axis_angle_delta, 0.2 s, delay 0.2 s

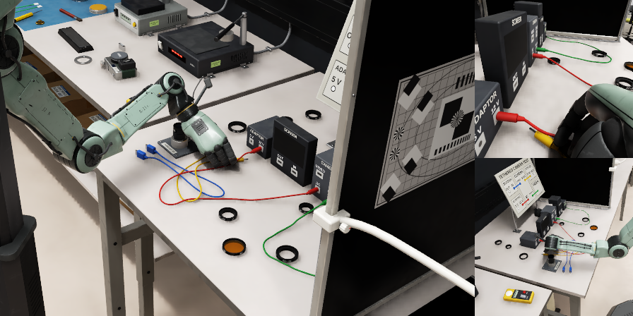R 548 -421 3, 28 -42 -86, -83 -56 1, 10, tips 22 36 129, 24 77 129, 8 52 89, -13 49 80. Base. Camera -1091 -648 1098, 83 10 -55, 15 -99 5

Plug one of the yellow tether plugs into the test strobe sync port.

position: 0.6 0.0 -0.8; rotation: 0.93 0.05 0.37 0.7; gripper: 1.3; thumb: 0.0 0.0 0.0; index: -0.2 0.5 0.6; middle: 0.0 0.0 0.0; ring: 0.0 0.0 0.0
base: 0.0 0.0 0.0
